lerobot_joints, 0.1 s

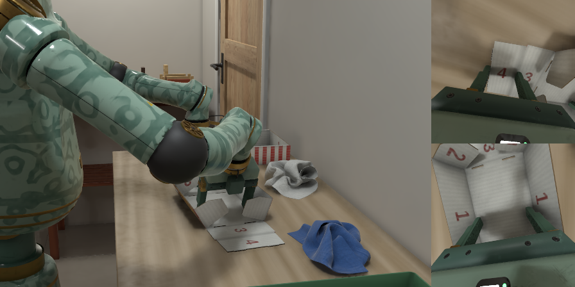R joints 56 26 -73 89 94 -79 -16, 445 -31 17, -3 42 -91, 100 6 0, 94. L joints 53 37 -69 99 92 -105 93, 434 177 13, 1 -3 -100, 5 -100 3, 54. Torso joints 390. Base. Camera 144 -1097 443, 25 94 -25, 97 -26 1
{"right_j1.pos": 56.2, "right_j2.pos": 25.7, "right_j3.pos": -73.5, "right_j4.pos": 89.1, "right_j5.pos": 93.7, "right_j6.pos": -79.4, "right_j7.pos": -15.5, "right_grip.pos": 86, "left_j1.pos": 53.4, "left_j2.pos": 37.5, "left_j3.pos": -69.4, "left_j4.pos": 99.5, "left_j5.pos": 91.6, "left_j6.pos": -105.1, "left_j7.pos": 92.6, "left_grip.pos": 49, "t1.pos": 390.1, "forward.pos": 0.0, "left.pos": 0.0, "turn_left.pos": 0.0}

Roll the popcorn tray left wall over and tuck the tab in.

{"right_j1.pos": 55.4, "right_j2.pos": 25.1, "right_j3.pos": -73.6, "right_j4.pos": 87.7, "right_j5.pos": 92.9, "right_j6.pos": -78.5, "right_j7.pos": -16.6, "right_grip.pos": 86, "left_j1.pos": 53.5, "left_j2.pos": 37.0, "left_j3.pos": -69.2, "left_j4.pos": 99.4, "left_j5.pos": 91.9, "left_j6.pos": -104.6, "left_j7.pos": 92.3, "left_grip.pos": 48, "t1.pos": 389.3, "forward.pos": 0.0, "left.pos": 0.0, "turn_left.pos": 0.0}
